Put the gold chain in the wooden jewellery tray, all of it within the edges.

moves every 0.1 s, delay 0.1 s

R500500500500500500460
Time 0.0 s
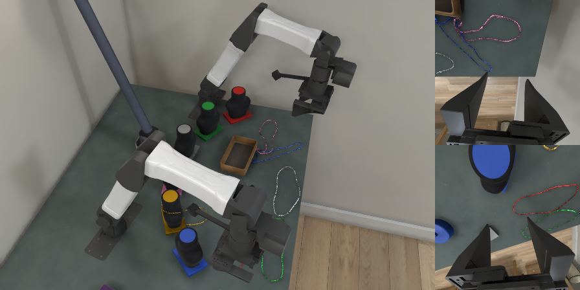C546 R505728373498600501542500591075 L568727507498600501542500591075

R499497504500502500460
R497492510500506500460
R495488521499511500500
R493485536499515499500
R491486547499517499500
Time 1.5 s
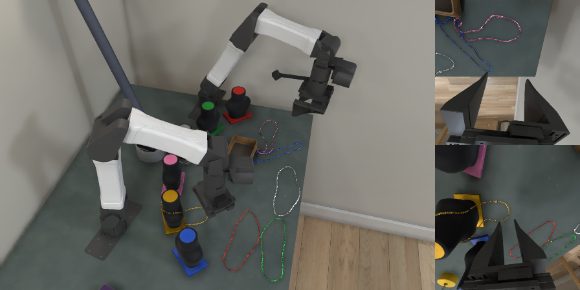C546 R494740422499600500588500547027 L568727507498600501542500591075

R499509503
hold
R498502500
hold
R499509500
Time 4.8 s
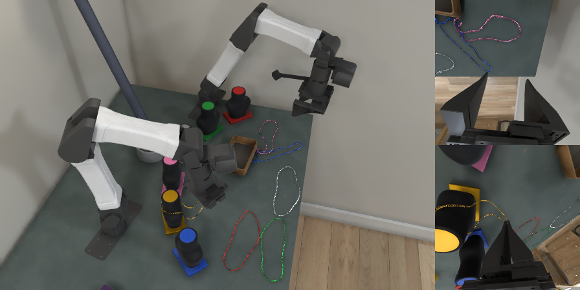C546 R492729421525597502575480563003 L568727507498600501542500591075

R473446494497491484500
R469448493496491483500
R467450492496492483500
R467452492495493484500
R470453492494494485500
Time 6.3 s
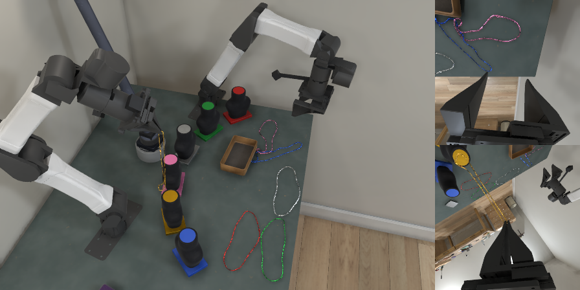C546 R471664419579561511518462591003 L568727507498600501542500591075

R528500531498486505500
R532503537498486505500
R535506541499487505500
R539509544498488506500
R539511543498489505500
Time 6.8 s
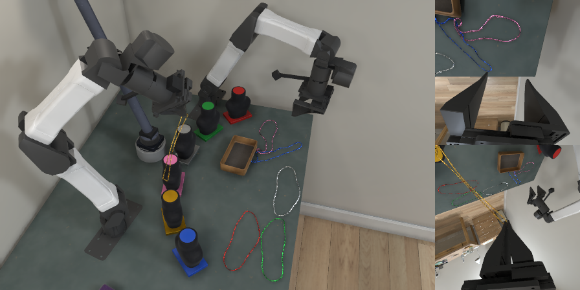C546 R485665435568568526499465594003 L568727507498600501542500591075

R537514543498490504500
R536518542498492504500
R536521542498493505500
R534524540497494505500
R530526537497495505500
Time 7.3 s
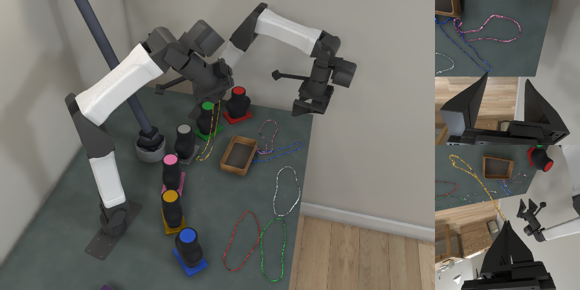C546 R504673456557575533488468594003 L568727507498600501542500591075

R525526533497495505500
R521525528497496505500
R517522522497498504500
R512517516497498505500
R508511511
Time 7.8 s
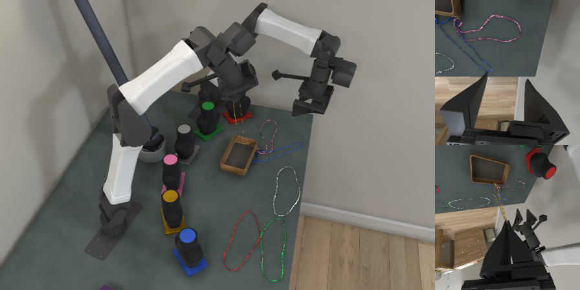C546 R516685471549581532484472595003 L568727507498600501542500591075

R504505506499499502500
R500502502
hold
hold
hold
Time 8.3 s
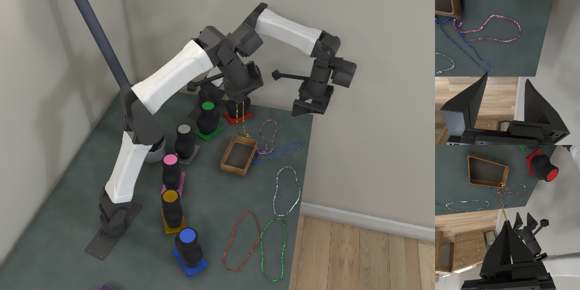C546 R518688474546583531484474595003 L568727507498600501542500591075

hold
hold
hold
hold
hold
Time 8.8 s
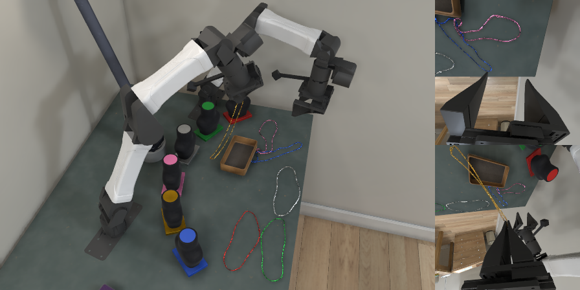C546 R518688474546583531484474595003 L568727507498600501542500591075

hold
hold
hold
hold
hold
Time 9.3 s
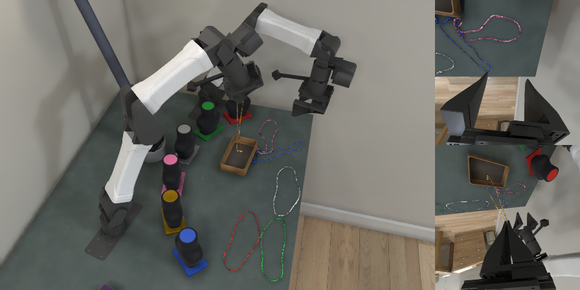C546 R518688474546583531484474595003 L568727507498600501542500591075

hold
hold
hold
hold
hold
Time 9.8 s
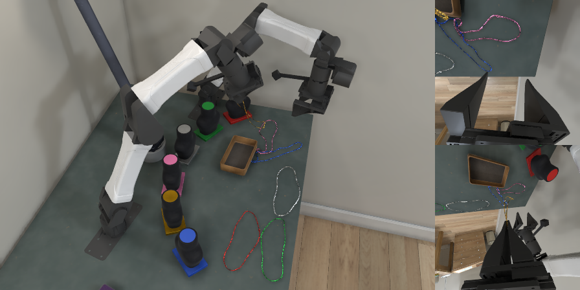C546 R518688474546583531484474595003 L568727507498600501542500591075

hold
hold
hold
hold
hold
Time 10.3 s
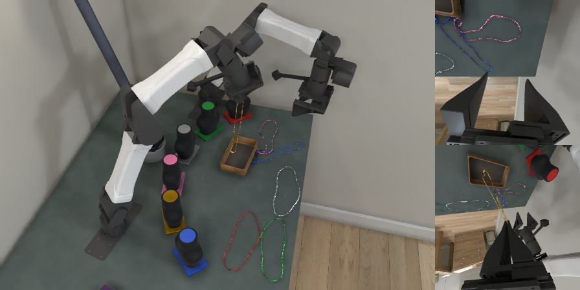C546 R518688474546583531484474595003 L568727507498600501542500591075

hold
hold
hold
hold
hold
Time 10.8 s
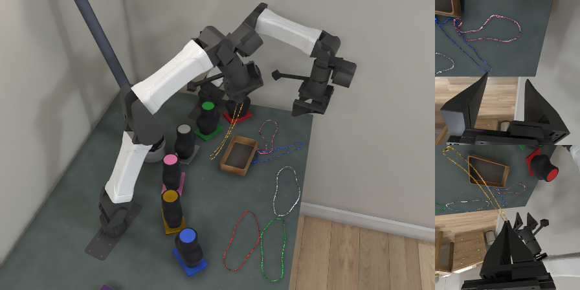C546 R518688474546583531484474595003 L568727507498600501542500591075

hold
hold
hold
hold
hold
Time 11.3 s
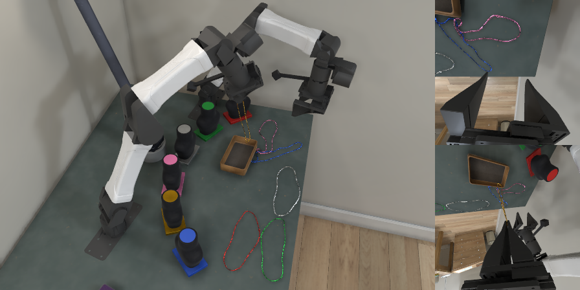C546 R518688474546583531484474595003 L568727507498600501542500591075

hold
hold
hold
hold
hold
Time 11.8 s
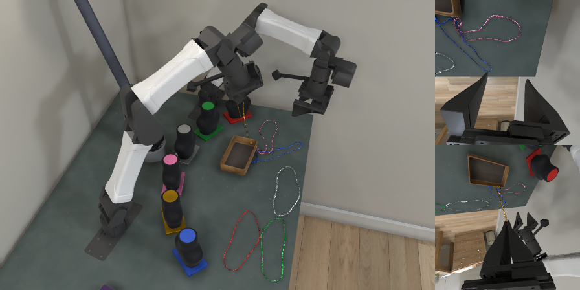C546 R518688474546583531484474595003 L568727507498600501542500591075

hold
hold
hold
hold
hold
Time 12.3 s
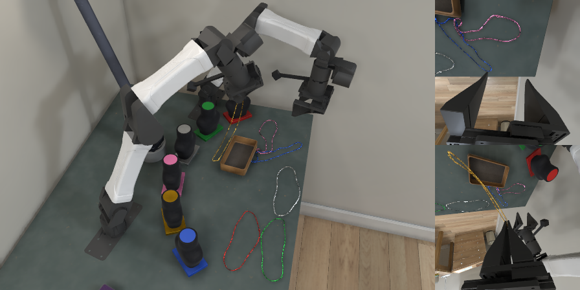C546 R518688474546583531484474595003 L568727507498600501542500591075

hold
hold
hold
hold
hold
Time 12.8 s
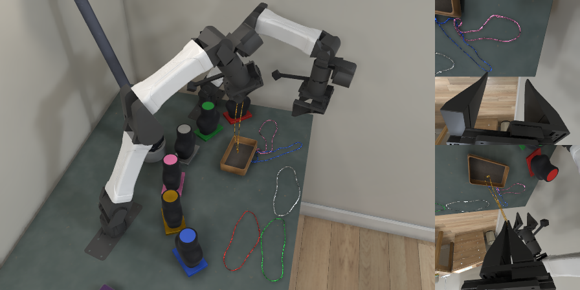C546 R518688474546583531484474595003 L568727507498600501542500591075

hold
hold
hold
hold
hold
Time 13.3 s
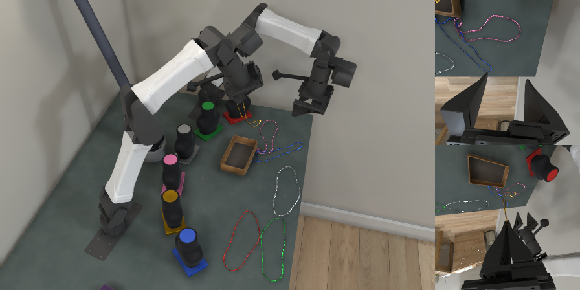C546 R518688474546583531484474595003 L568727507498600501542500591075

hold
hold
hold
hold
hold
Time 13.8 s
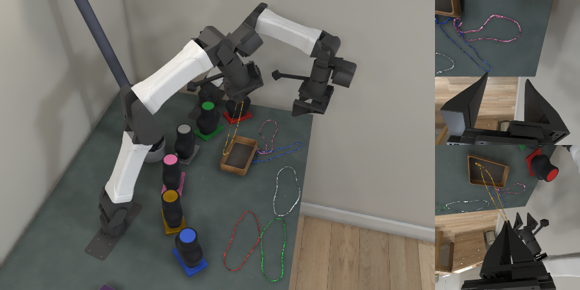C546 R518688474546583531484474595003 L568727507498600501542500591075

hold
hold
hold
hold
hold
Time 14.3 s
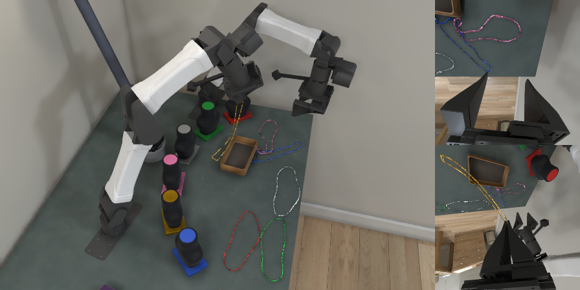C546 R518688474546583531484474595003 L568727507498600501542500591075

hold
hold
hold
hold
hold
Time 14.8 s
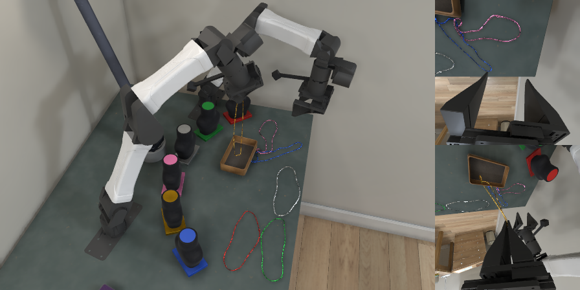C546 R518688474546583531484474595003 L568727507498600501542500591075

hold
hold
hold
hold
hold
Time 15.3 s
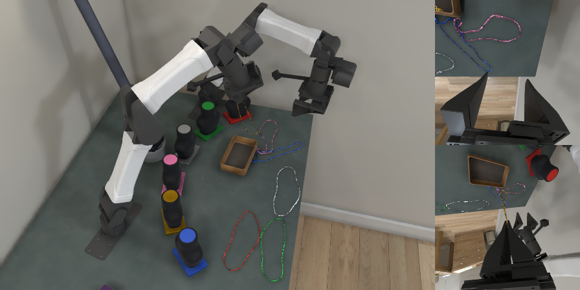C546 R518688474546583531484474595003 L568727507498600501542500591075

hold
hold
hold
hold
hold
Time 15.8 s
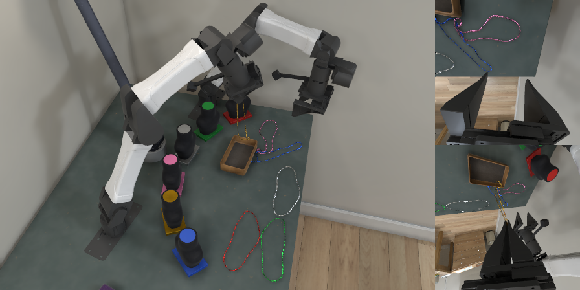C546 R518688474546583531484474595003 L568727507498600501542500591075

hold
hold
hold
hold
hold
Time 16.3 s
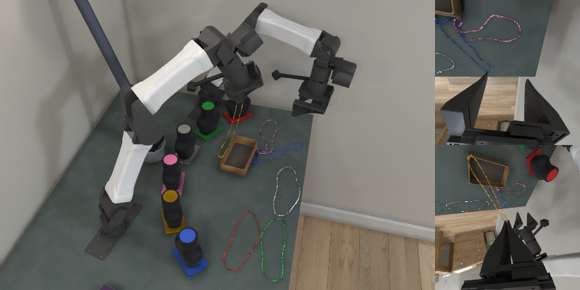C546 R518688474546583531484474595003 L568727507498600501542500591075

hold
hold
hold
hold
hold
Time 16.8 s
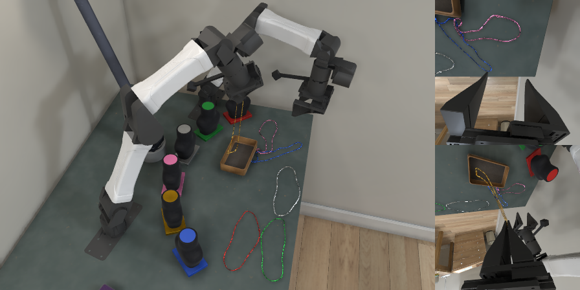C546 R518688474546583531484474595003 L568727507498600501542500591075

hold
hold
hold
hold
hold
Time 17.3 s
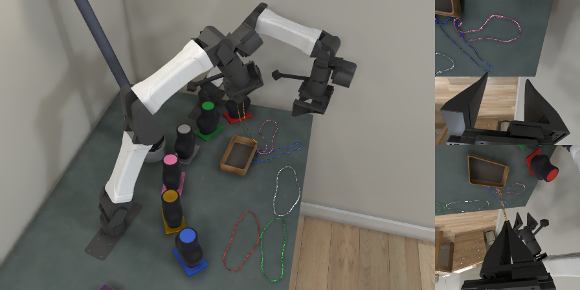C546 R518688474546583531484474595003 L568727507498600501542500591075

hold
hold
hold
hold
hold
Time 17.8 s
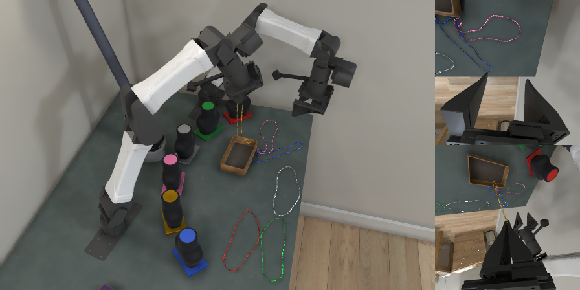C546 R518688474546583531484474595003 L568727507498600501542500591075

hold
hold
hold
hold
hold
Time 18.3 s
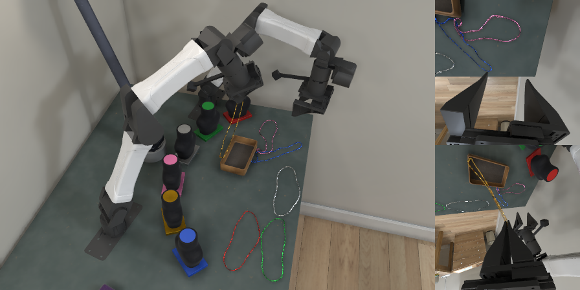C546 R518688474546583531484474595003 L568727507498600501542500591075

hold
hold
hold
hold
hold
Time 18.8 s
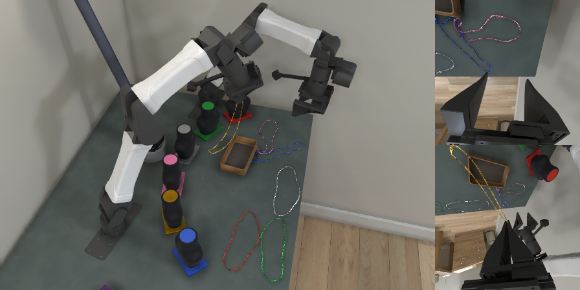C546 R518688474546583531484474595003 L568727507498600501542500591075

hold
hold
hold
hold
hold
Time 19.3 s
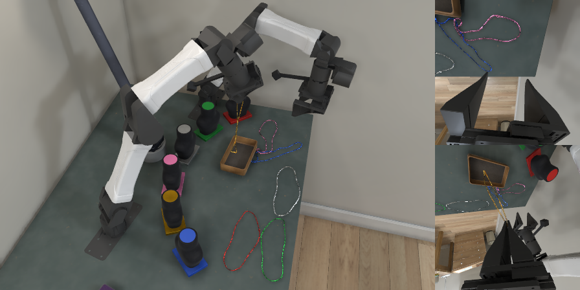C546 R518688474546583531484474595003 L568727507498600501542500591075

hold
hold
hold
hold
hold
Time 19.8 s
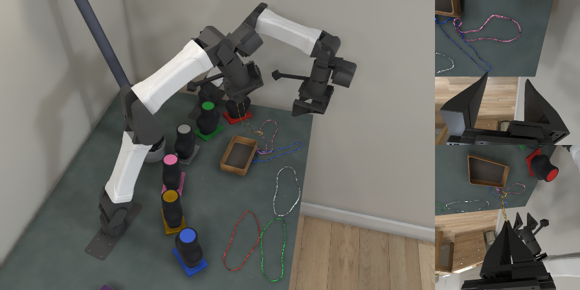C546 R518688474546583531484474595003 L568727507498600501542500591075

hold
hold
hold
hold
hold
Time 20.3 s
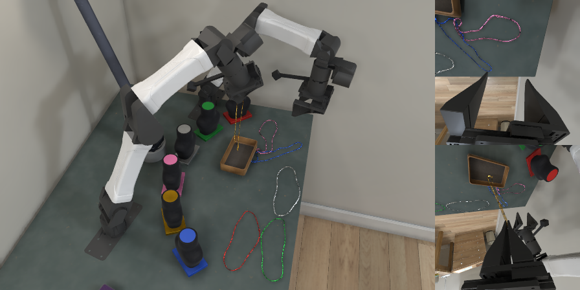C546 R518688474546583531484474595003 L568727507498600501542500591075

hold
hold
hold
R500513501498500504500
R500528502495500507500
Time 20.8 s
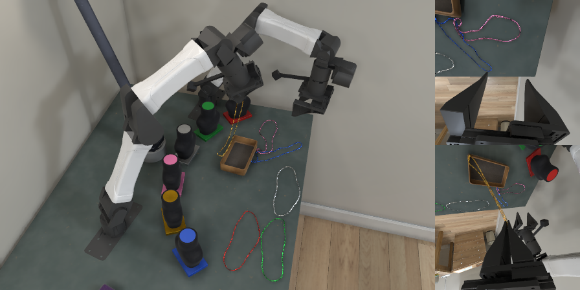C546 R518688474546583531484474595003 L568727507498600501542500591075

R499543503494499510500
R501552503494499510500
R502556507494499509500
R504558508494499509500
R504558510494498509500
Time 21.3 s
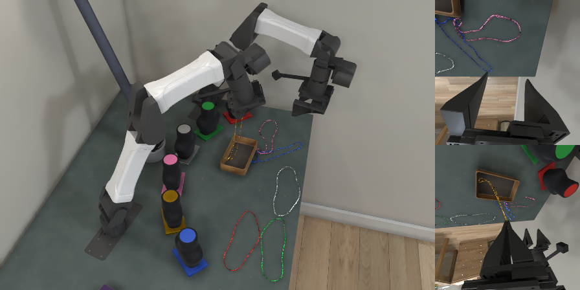C546 R518708476533591523486481597003 L568727507498600501542500591075

R503558511493498509500
R502556511493498509500
R501555510494498510500
R501550507494499510500
R501542505493499509500
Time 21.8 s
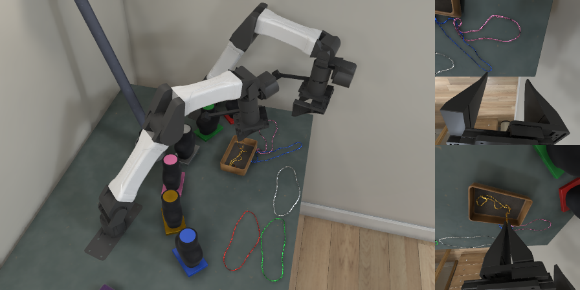C546 R520735481518597514486489598003 L568727507498600501542500591075

R501530503493499509500
R500520502494499508500
R499512501496500505500
R498506500498500503500
hold
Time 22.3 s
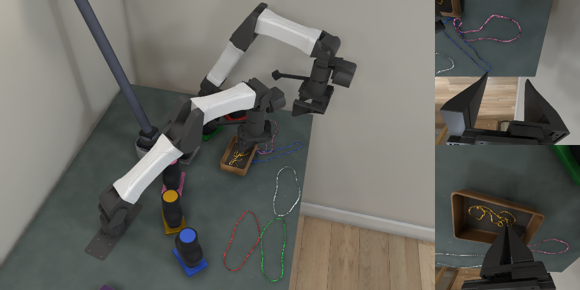C546 R520749482506600504486497599003 L568727507498600501542500591075

hold
R500500500500500500500
hold
hold
hold
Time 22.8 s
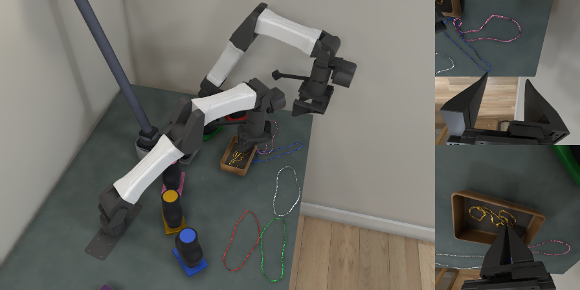C546 R520748482505600504486497599003 L568727507498600501542500591075

R499501500500500500524
hold
R500500500
hold
R500498501
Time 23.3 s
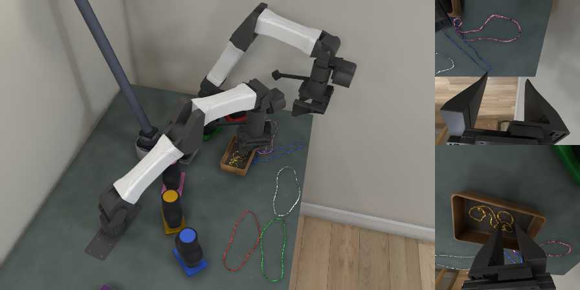C546 R520749482505600504486497599027 L568727507498600501542500591075

R500495501501500498500
R499490502503499496500
R499475500504500494500
R499460500505500493500
R499450501506500493500
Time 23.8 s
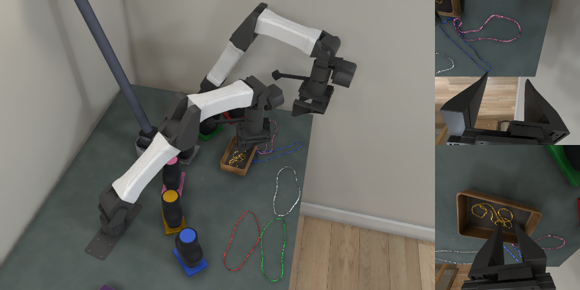C546 R520745482509599506486495599027 L568727507498600501542500591075

R498449501505500493500
R498457502504499494500
R500468501504500495500
R499480502503500496500
hold
